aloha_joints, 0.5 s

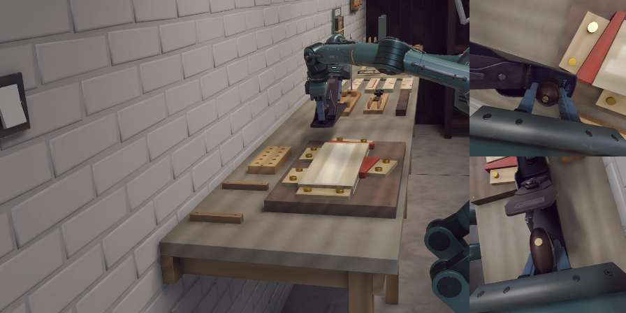R joints 91 36 -72 68 -74 94 -54, 568 -173 139, -1 43 -90, 100 0 -1, 24. L joints 112 15 -111 60 128 -80 41, 571 58 127, -3 -25 -97, -3 97 -25, 39. Torso joints 253. Base. Camera 243 1949 523, 31 -91 -27, -95 -30 -6
[1.947, 0.262, -1.944, 1.046, 2.233, -1.393, 0.714, 0.35, 1.592, 0.625, -1.261, 1.189, -1.299, 1.633, -0.949, 0.22, 0.253, 0.000, 0.000, 0.000]

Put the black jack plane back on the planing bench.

[1.957, 0.272, -1.941, 1.057, 2.232, -1.402, 0.702, 0.00, 1.604, 0.627, -1.261, 1.193, -1.302, 1.642, -0.935, 0.00, 0.254, -0.001, -0.052, 0.000]
